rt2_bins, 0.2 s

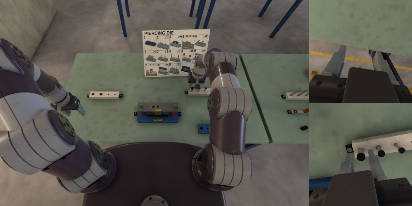R 563 -252 925, 0 0 -100, -2 -100 0, 35. L 331 379 1054, -1 0 -100, 0 -100 0, 63. Base. Head -1 61. Camera 9 -1 1730, 48 -1 -88, -1 -100 0

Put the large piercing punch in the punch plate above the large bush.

0 128 128 128 128 128 128 160 128 128 128 128 128 128 84 128 128 128 128 128
